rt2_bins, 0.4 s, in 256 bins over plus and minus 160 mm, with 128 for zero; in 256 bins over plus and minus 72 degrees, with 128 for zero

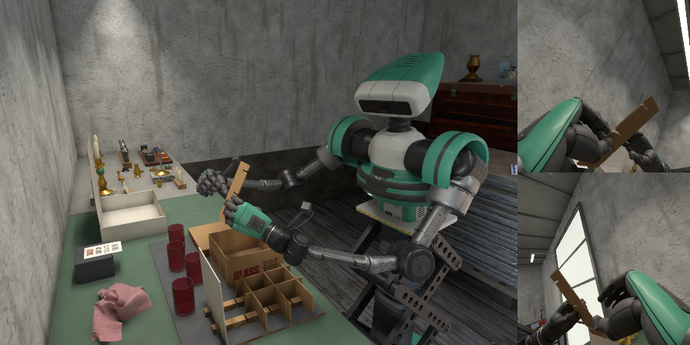R 600 -172 295, 5 98 -18, 74 9 67, 22, tips 15 29 125, 21 66 126, 4 65 125, -12 66 121, -27 68 109. L 604 -68 292, -1 -100 2, -80 -1 -60, 0, tips 15 -37 124, 21 -53 125, 4 -51 125, -13 -48 121, -28 -49 109. Base. Camera 975 748 651, -46 -84 -29, -87 49 -2

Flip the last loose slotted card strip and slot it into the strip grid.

0 128 133 127 146 137 118 196 128 128 128 128 128 128 128 128 128 128 128 128 128 128 128 128 128 128 128 128 128 254 128 128 128 128 128 128 128 128 128 128 128 128 128 128 128 128 128 128
